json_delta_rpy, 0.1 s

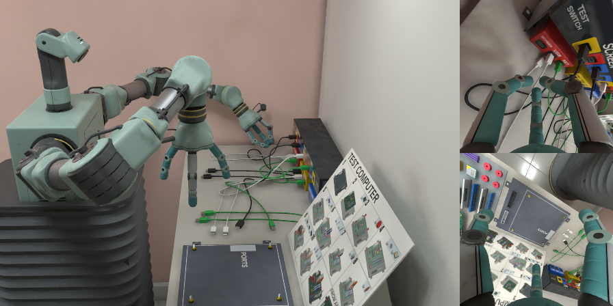R 390 -270 304, 0 0 -100, 0 100 0, 142, tips 0 -82 147, 71 41 147, -71 41 147. L 636 513 66, 64 -27 -72, 66 -28 69, 13, tips 0 14 146, 13 -7 147, -13 -7 146. Base. Camera 446 -1233 805, 2 91 -41, 100 -2 0

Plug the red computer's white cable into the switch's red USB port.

{"left": {"position": {"x": 1.9, "y": -0.1, "z": -2.9}, "rotation": {"roll": -0.3, "pitch": -0.1, "yaw": -0.5}}}
